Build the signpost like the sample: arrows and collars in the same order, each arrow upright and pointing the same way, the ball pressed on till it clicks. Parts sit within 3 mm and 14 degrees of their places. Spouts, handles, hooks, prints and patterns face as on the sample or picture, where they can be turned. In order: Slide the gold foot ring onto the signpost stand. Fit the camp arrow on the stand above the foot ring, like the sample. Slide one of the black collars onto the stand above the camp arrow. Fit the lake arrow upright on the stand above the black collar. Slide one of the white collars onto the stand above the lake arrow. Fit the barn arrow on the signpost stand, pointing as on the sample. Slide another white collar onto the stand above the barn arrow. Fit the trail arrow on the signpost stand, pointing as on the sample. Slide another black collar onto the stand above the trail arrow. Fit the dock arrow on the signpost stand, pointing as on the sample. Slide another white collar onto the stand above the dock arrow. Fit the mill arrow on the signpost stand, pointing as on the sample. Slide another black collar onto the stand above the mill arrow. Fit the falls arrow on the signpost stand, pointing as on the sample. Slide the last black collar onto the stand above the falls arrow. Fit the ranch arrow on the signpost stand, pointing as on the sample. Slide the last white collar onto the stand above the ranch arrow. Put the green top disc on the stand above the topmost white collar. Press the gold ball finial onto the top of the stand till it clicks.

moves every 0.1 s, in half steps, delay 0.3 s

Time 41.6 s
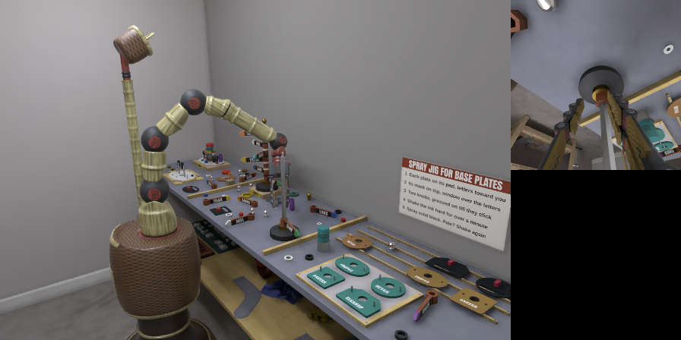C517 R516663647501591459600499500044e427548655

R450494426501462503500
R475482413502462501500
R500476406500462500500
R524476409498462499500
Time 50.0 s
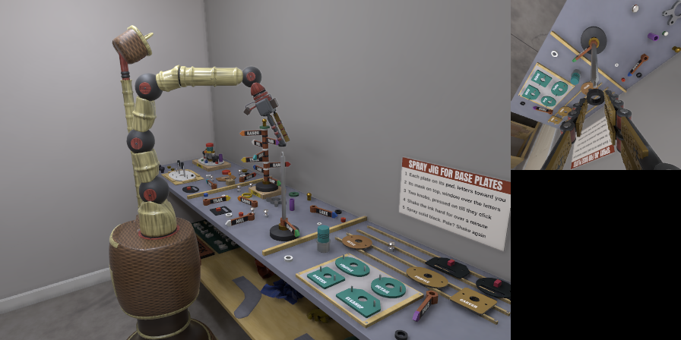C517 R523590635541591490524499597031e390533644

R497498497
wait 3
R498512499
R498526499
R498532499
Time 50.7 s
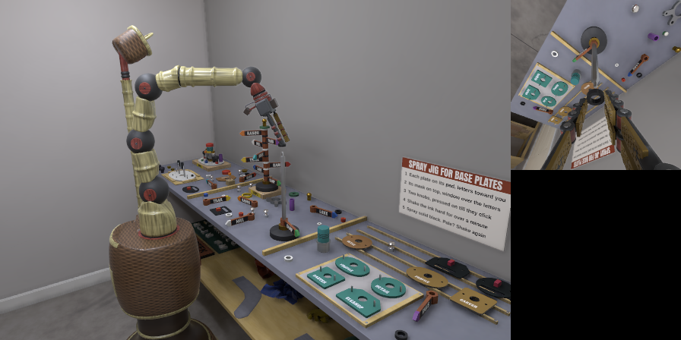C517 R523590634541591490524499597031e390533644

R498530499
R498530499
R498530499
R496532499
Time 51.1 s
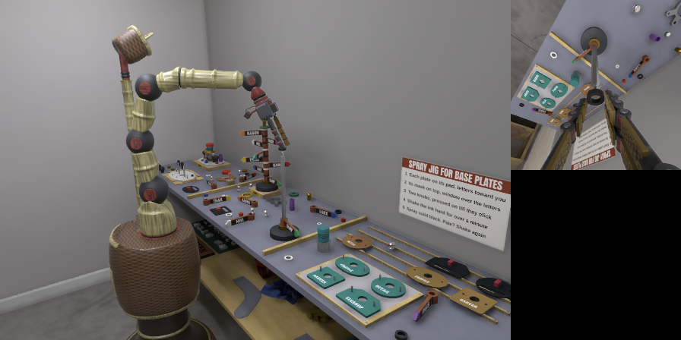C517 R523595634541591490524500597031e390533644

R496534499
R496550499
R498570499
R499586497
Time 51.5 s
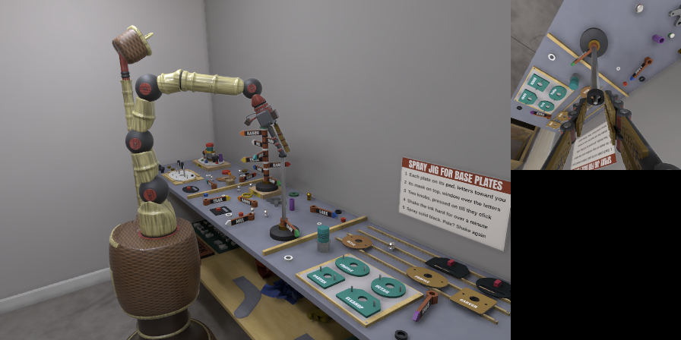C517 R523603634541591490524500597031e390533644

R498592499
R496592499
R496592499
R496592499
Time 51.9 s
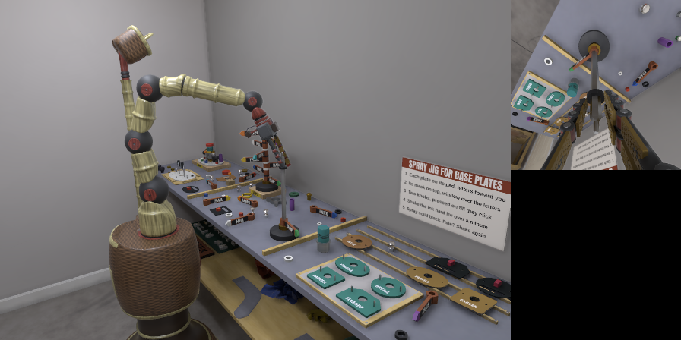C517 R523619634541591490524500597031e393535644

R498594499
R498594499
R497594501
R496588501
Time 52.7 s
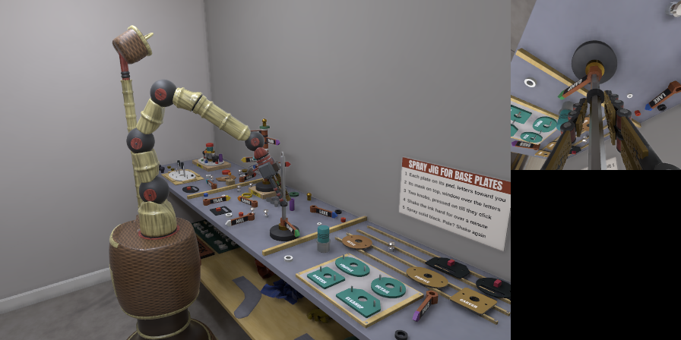C517 R523659634541591490524500597031e408541644

R496518499500500500515
R498506499
hold
hold
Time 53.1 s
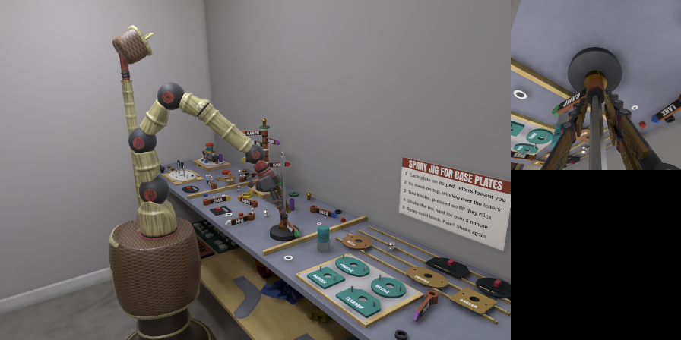C517 R523669634541591490524500597031e412543644

hold
hold
hold
hold
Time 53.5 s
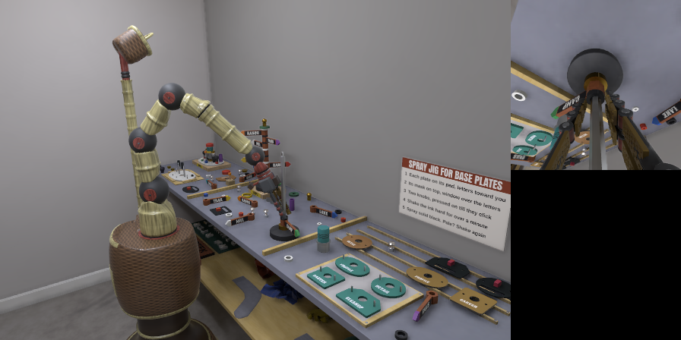C517 R523671634541591490524500597041e413543644

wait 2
R486486504
R472472510
R454450521500504500500
R447436534500508500500e434478509
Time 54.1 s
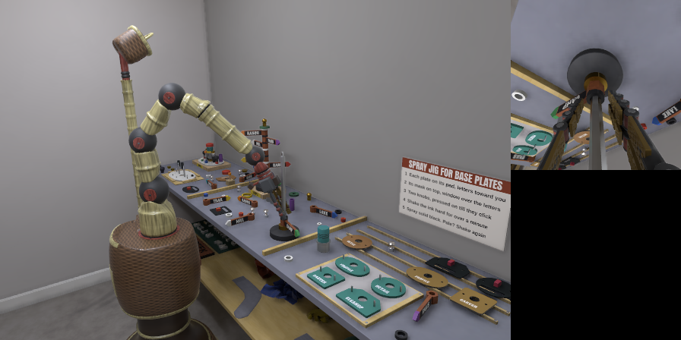C517 R523670635541591490524500597046e412543644

R466440550500516500500e457484512
R497458562499524502500e498496514
R534480573501532503500e545510523
R558492581501538503500e576518532
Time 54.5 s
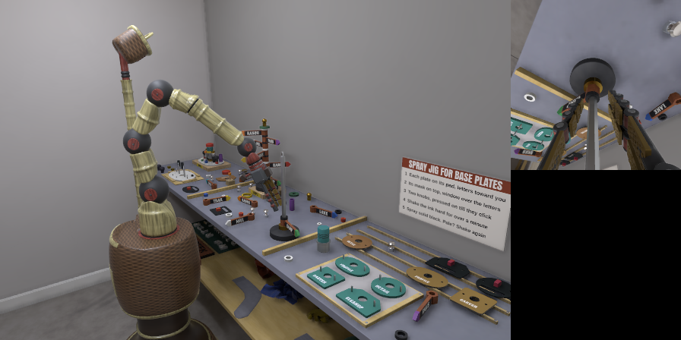C517 R514660640541590488528500596046e401539645

R566496584502540501500e592524541
R566496584500540500500
R564494583501538498500
R564496583503538499500
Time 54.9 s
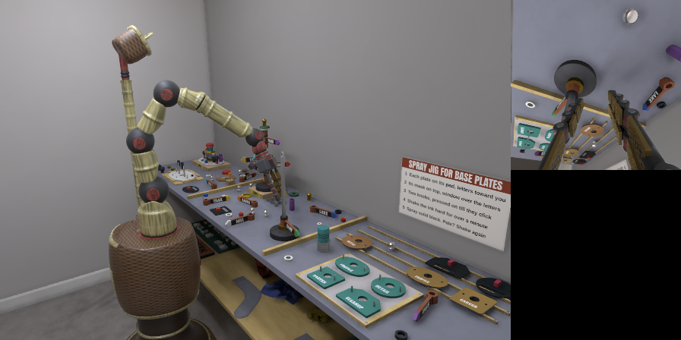C517 R524656658535591477554500584046e412542652

R565496581503538499500
R565496581503538499500
R564496583503538499500
R565496581501538498500
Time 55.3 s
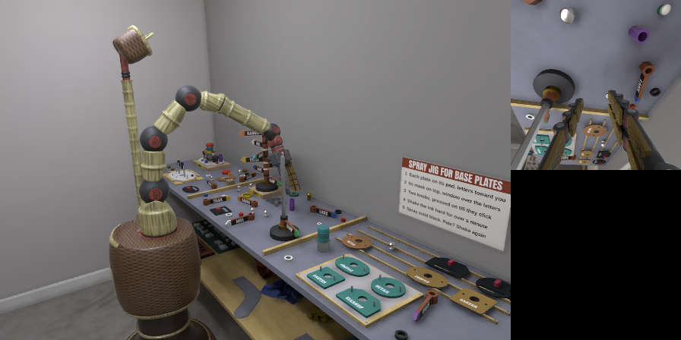C517 R538656676527591469576501565046e431549663

R564500577501536498500
R560510571501534498500
R551536552503528499500
R539562531503522499500
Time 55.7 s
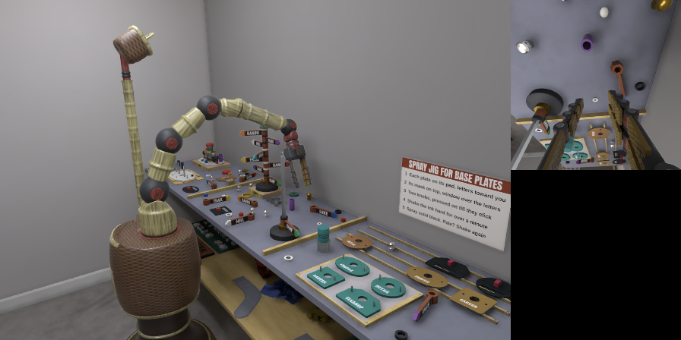C517 R552656694517591463591500542046e449563677

R525572506501512498500
R513566493501506498500
R504546489
R500528492
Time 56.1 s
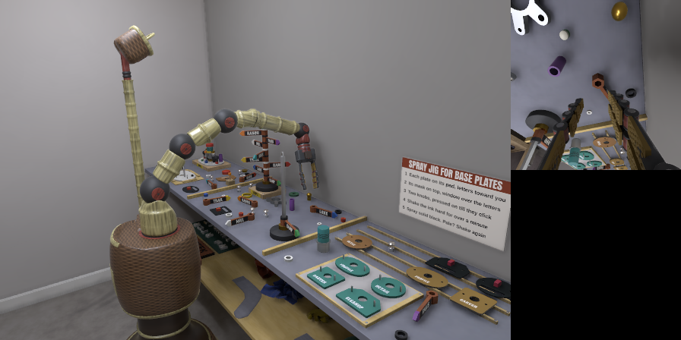C517 R561665702510591461597500526046e460576683

R499510496
hold
hold
hold
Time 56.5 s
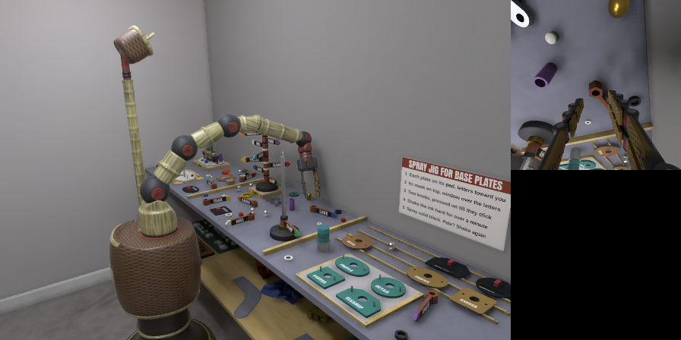C517 R562675701510591461597500524046e464582684

hold
hold
R499496496
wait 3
R497506495
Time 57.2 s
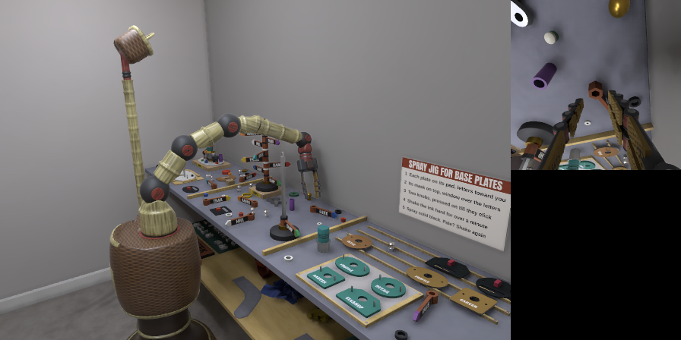C517 R562675701510591461597500525046e464582684

R498518493
R499532489
R501540490
R501538490
R499530491
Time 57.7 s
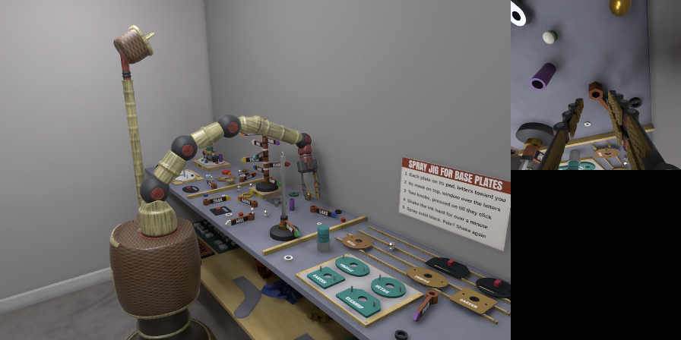C517 R562678700510591461597500525046e465583684

R498518493
R498510493
R499502496
hold
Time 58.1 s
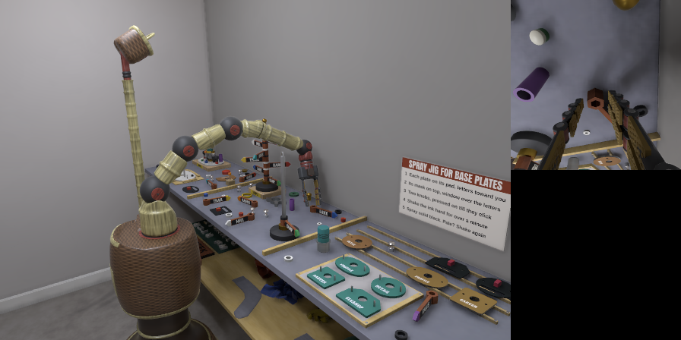C517 R563686699510591461597500525046e466586684

R499496497500500500476
hold
hold
hold
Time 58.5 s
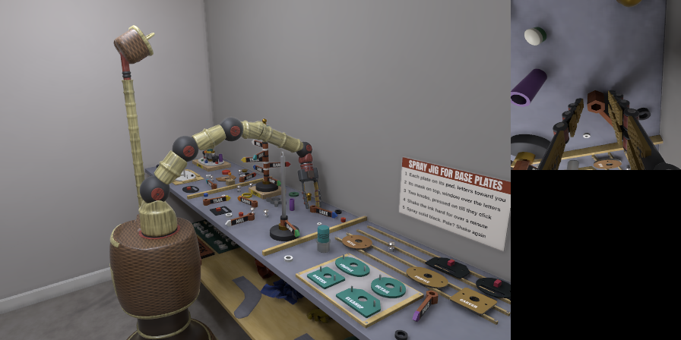C517 R563687698510591461597500525046e466586684

hold
hold
hold
hold
hold
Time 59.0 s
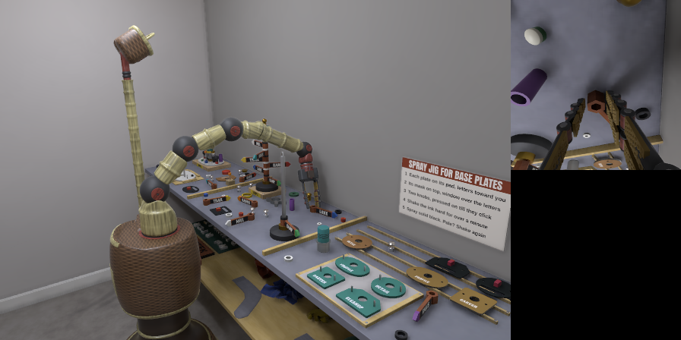C517 R563687698510591461597500525031e466586684

hold
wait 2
R497480501
R496460505500498500500
R495426511500494500500
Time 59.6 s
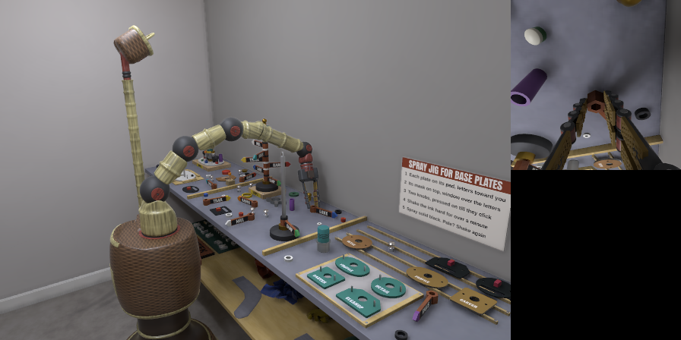C517 R563687698510591461597500525030e466586684

R490404512500490500500
R487394507502480501500
R484404497502468501500
R485422489500462500500
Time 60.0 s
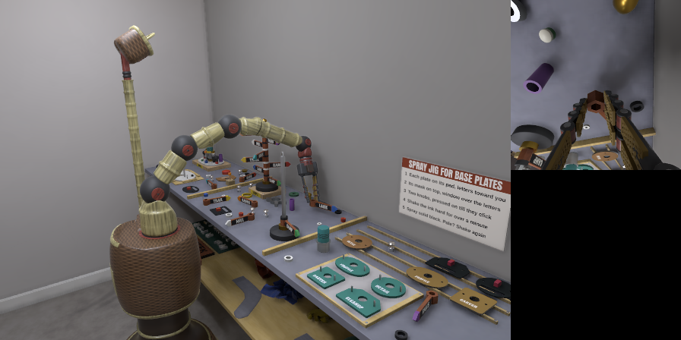C517 R562674701512591461596500529030e463580684

R486440485500462500500
R487454481499462502500
R487462481499462502500
R488468479500462500500
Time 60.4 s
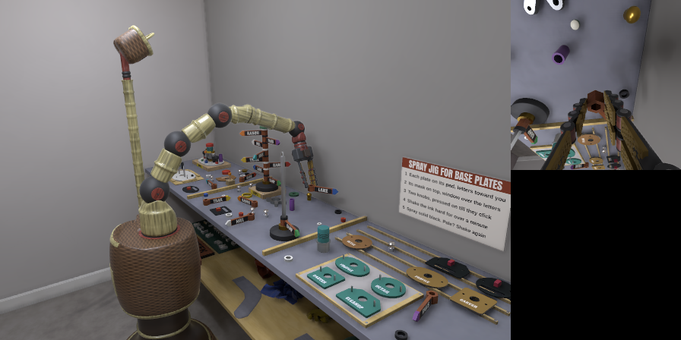C517 R559657699522592466585499552030e453567679

R488472479500462500500
R486474477500462500500
R486476477500462500500
R486478479500462500500
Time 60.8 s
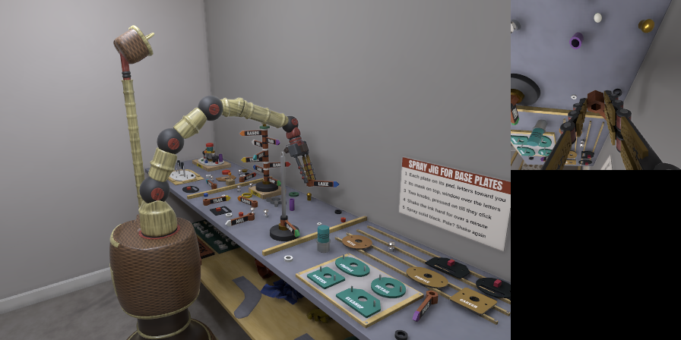C517 R557651696530591473567500574030e444558673

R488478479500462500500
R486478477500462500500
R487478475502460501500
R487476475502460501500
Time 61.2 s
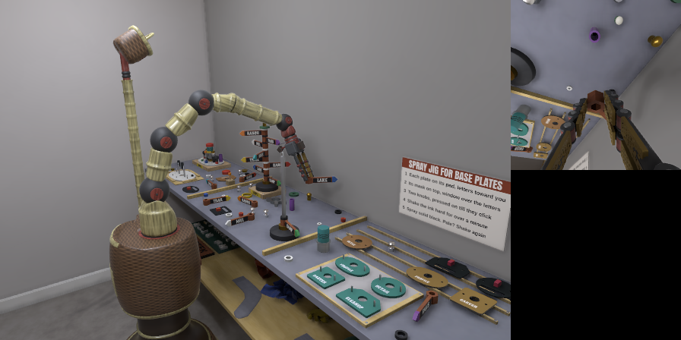C517 R554647692537591482544500590030e436551666

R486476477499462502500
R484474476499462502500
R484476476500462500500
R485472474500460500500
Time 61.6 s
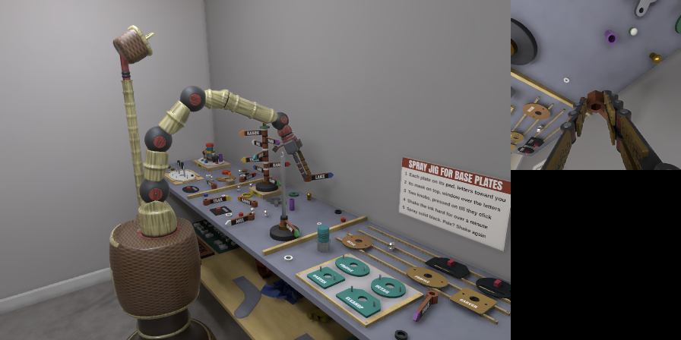C517 R551642687540591494516500599030e429547660

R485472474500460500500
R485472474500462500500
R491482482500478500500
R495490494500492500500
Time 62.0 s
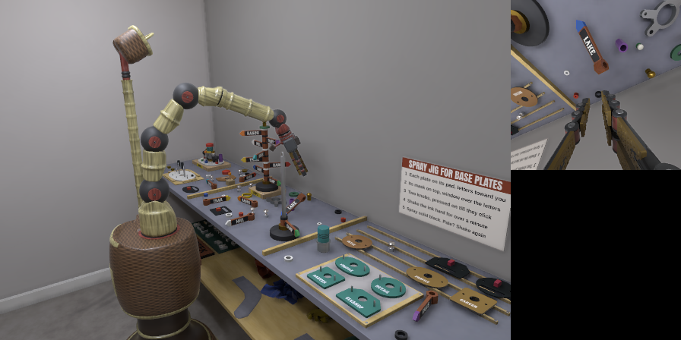C517 R549638683541591504491500600022e425544656

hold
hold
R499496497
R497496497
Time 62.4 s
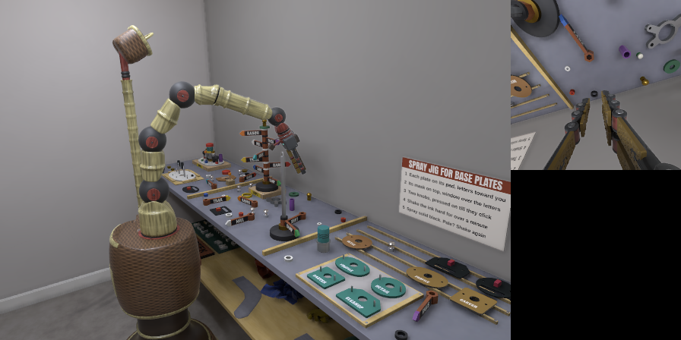C517 R547636681540591510477500597022e422542653

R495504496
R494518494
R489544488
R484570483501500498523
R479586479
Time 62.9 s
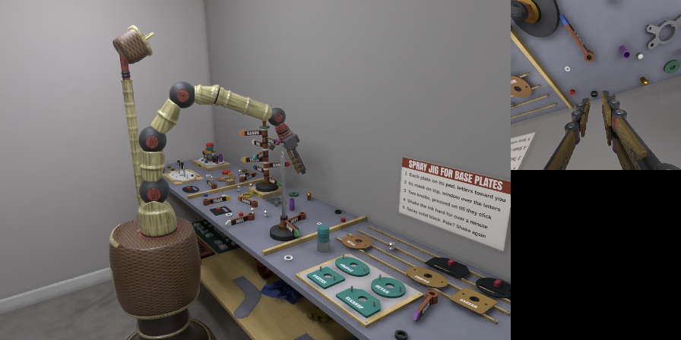C517 R547637680540591510477500597022e422543653

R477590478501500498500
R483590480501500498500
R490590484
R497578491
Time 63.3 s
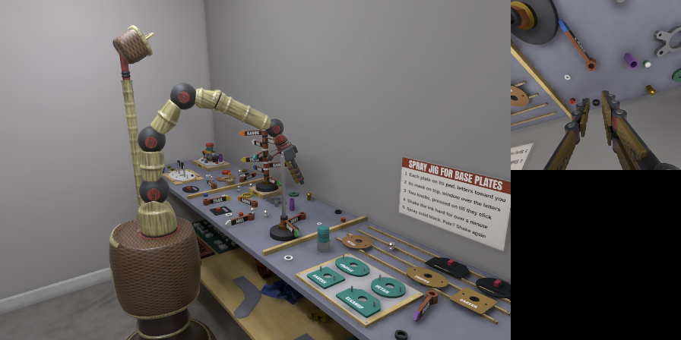C517 R545650677540591510477500597022e423544653

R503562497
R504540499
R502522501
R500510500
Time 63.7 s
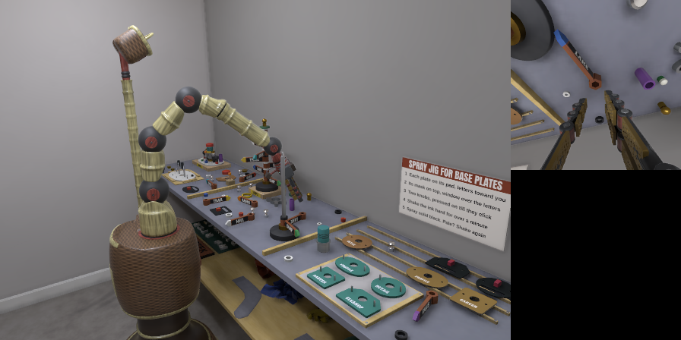C517 R543671674541591510477500597041e430549653

hold
hold
hold
R501512498
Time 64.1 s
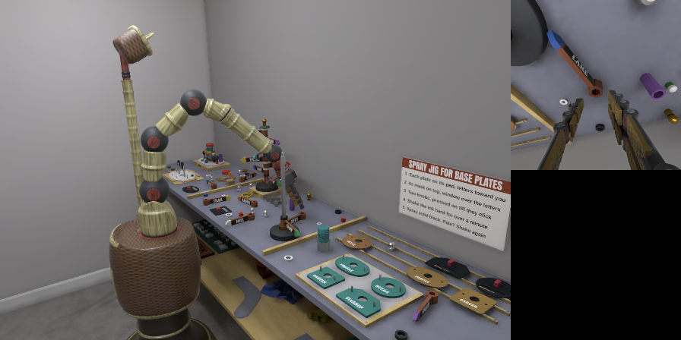C517 R544676675541591510477500597045e432551653

R504528499
R506542500
R508542502501500498500
R506534502
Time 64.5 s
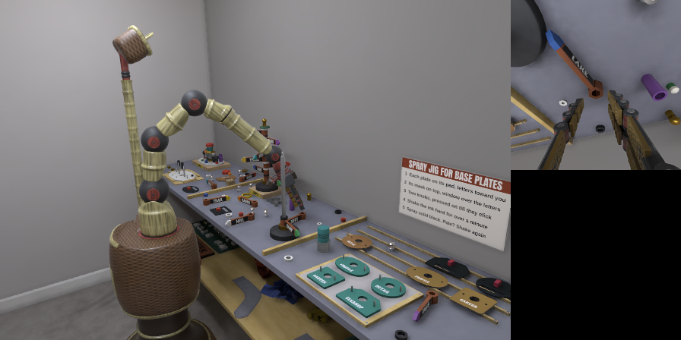C517 R544679675541591510477500597045e434552654

R504518499
R501506498
hold
hold
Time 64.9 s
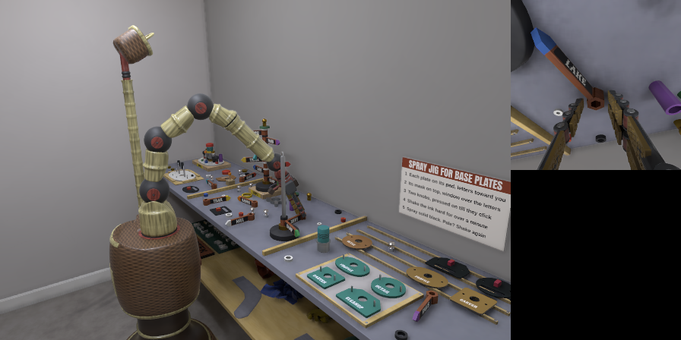C517 R546687675541591510477500597045e439556655

R498496499500500500477
hold
hold
hold
hold
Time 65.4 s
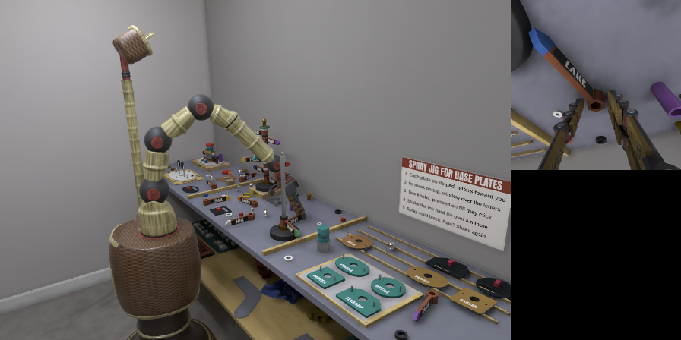C517 R546687675541591510477500597045e439556655

hold
hold
hold
hold
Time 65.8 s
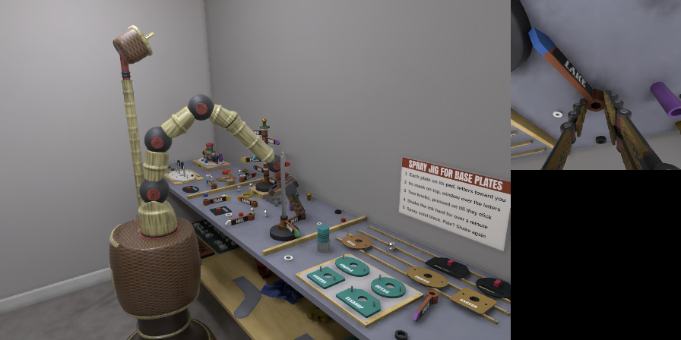C517 R546687675541591510477500597031e439556655

hold
R494480498
R487462496502502501500
R471436491506506506500
R457422484510512514500
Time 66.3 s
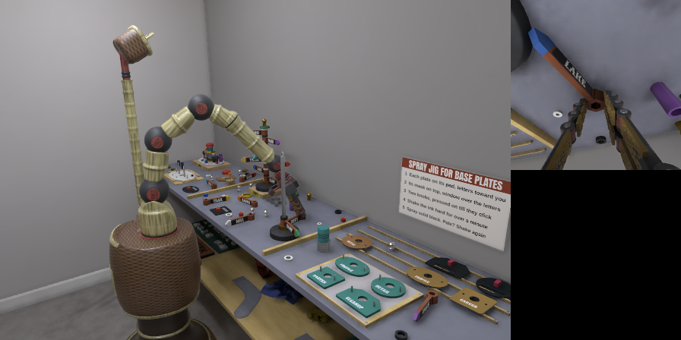C517 R546686675541591510477500597030e438556655

R447432483516516517500
R443454482521518521500
R441482480522520524500
R447492481524520524500
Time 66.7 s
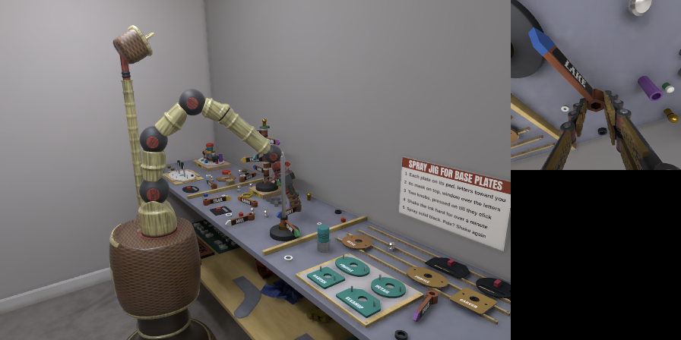C517 R538672673536592513485492598030e428548651

R447504483524518522500
R447506483526516519500
R447508481526516517500
R447510481528516517500
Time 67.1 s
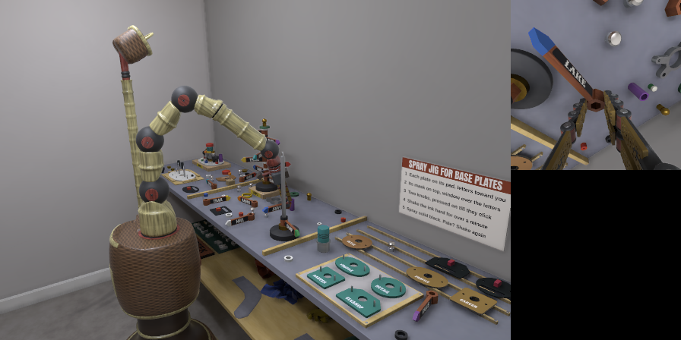C517 R526671669524594525501474596030e424546647

R445516474529514515500
R446518466527514513500
R454514467527512513500
R465504470528512511500
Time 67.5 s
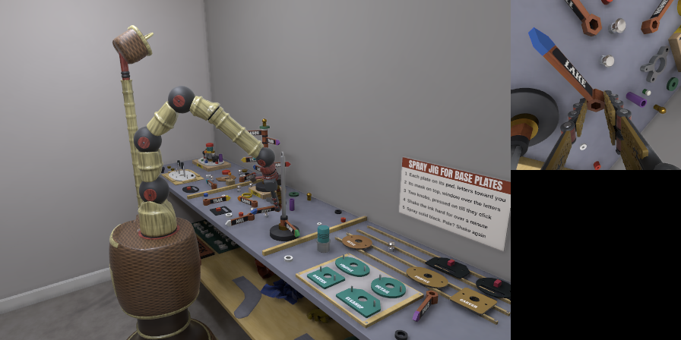C517 R517673666518590540514458590030e422546643

R476498476527510508500
R481494479527510506500
R482492484528510505500
R484492484529510503500
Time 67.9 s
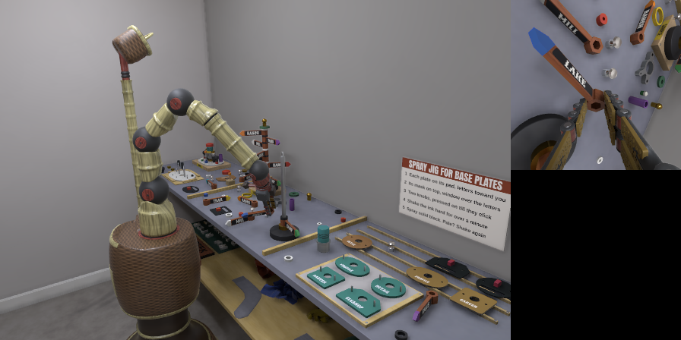C517 R508675659515580558527440576030e423549636

R486496485529508503500
R486502485527508500500
R488512486526508498500
R485522487526506496500
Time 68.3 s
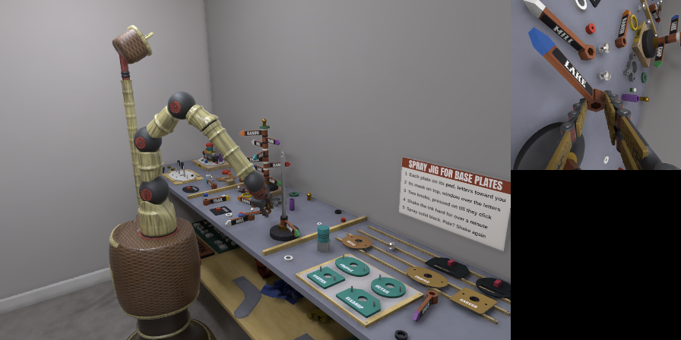C517 R505674656518569570532428562030e424551631

R488538490520504496500
R492550493514504496500
R495542496507502498500
R494528500
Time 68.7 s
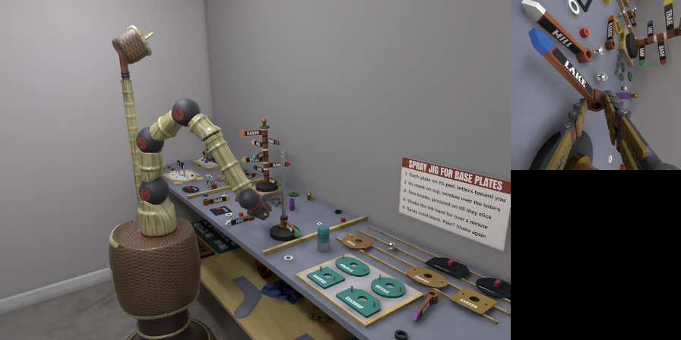C517 R503680652523552582533417544030e432559621

R496510501
hold
hold
hold
